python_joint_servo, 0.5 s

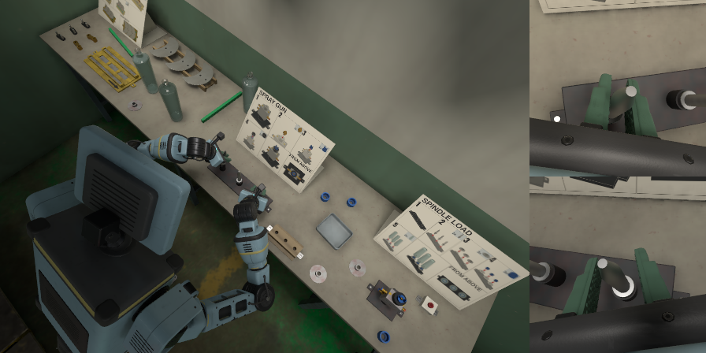R joints 80 28 -45 110 -149 79 34, 626 -113 81, 70 27 -66, 35 -94 -1, 36. L joints 95 24 -54 98 -135 87 36, 639 95 94, 54 -20 -82, -34 -94 0, 15. Torso joints 336. Base. Camera 239 -385 1190, 37 24 -90, 67 -74 7
right.servo_j([1.395, 0.494, -0.782, 1.924, -2.600, 1.375, 0.592])
right.gripper.move(0.036)
left.servo_j([1.656, 0.426, -0.936, 1.710, -2.359, 1.526, 0.627])
left.gripper.move(0.015)
torso.move(0.336)
base.move(0.000, 0.000, 0.000)

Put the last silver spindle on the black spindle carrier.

left.servo_j([1.607, 0.463, -0.933, 1.783, -2.425, 1.450, 0.652])
left.gripper.move(0.000)
